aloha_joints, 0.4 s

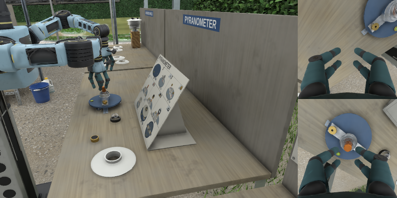R joints 90 17 -93 101 -90 87 -39, 407 9 115, 0 0 -100, 53 -85 0, 37, tips 18 -27 132, 19 26 131, -19 26 131, -19 -26 131. L joints 117 48 -119 107 -75 77 -87, 463 201 149, 0 0 -100, -76 -65 0, 30, tips 19 24 131, 19 -23 131, -19 -23 131, -19 23 131. Torso joints 722. Base. Camera 369 -1072 498, 25 88 -41, 96 -28 -3
[2.040, 0.831, -2.070, 1.861, -1.311, 1.351, -1.512, 0.27, 0.019, 0.024, 0.131, 0.019, -0.023, 0.131, -0.019, -0.023, 0.131, -0.019, 0.023, 0.131, 1.577, 0.300, -1.617, 1.755, -1.578, 1.523, -0.674, 0.33, 0.018, -0.027, 0.132, 0.019, 0.026, 0.131, -0.019, 0.026, 0.131, -0.019, -0.026, 0.131, 0.722, 0.000, 0.000, 0.000]

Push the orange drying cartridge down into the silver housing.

[2.039, 0.830, -2.069, 1.861, -1.311, 1.351, -1.512, 0.27, 0.019, 0.023, 0.131, 0.019, -0.023, 0.131, -0.019, -0.023, 0.131, -0.019, 0.023, 0.131, 1.578, 0.242, -1.611, 1.741, -1.572, 1.528, -0.631, 0.33, 0.018, -0.027, 0.132, 0.019, 0.026, 0.130, -0.019, 0.026, 0.131, -0.019, -0.026, 0.131, 0.722, 0.000, 0.000, 0.000]
